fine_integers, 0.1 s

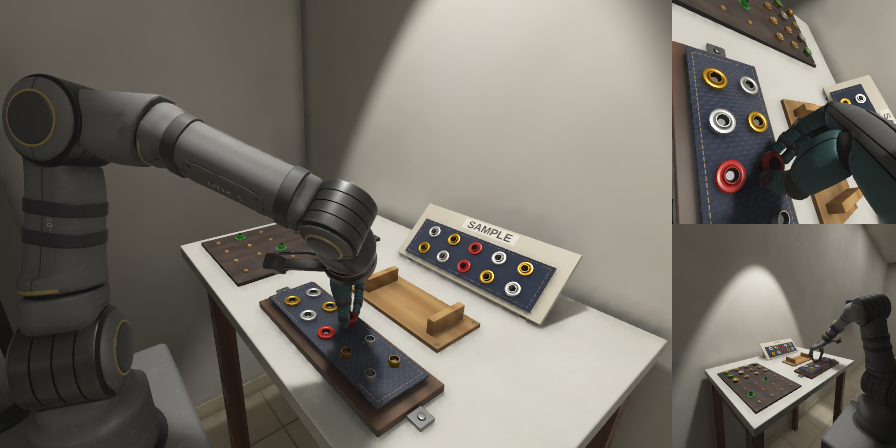R 382 -104 36, 1 0 -100, 77 64 0, 19, tips 13 22 105, 18 54 106, 3 54 106. Base. Camera 106 -458 359, 54 75 -38, 81 -58 0
38162,-10351,3612,13271,28424,41,1899,1310,2225,10459,1751,5405,10565,323,5363,10586,0,0,0

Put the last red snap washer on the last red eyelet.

38370,-10154,3505,13271,28422,43,374,1330,3006,10272,1721,4865,10430,340,5100,10486,-2,13,5
